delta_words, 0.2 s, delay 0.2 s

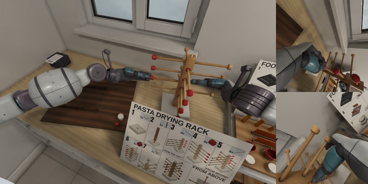R 312 457 481, -64 39 66, 76 45 47, 118, tips 22 -13 152, 30 125 155, 6 125 156. L 46 462 526, 98 1 -21, -14 -71 -69, 0, tips 22 -52 153, 33 -65 154, 8 -60 152. Base. Head 17 48. Camera 685, 0 74 67, 100 0 0

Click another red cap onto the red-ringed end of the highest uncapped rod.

R right 9 down 1 near 2 tipaway 0 close 1t500500500i500504499m500500500 L left 6 away 1 tipaway 0t500491497i500503499m500500500 B500500500
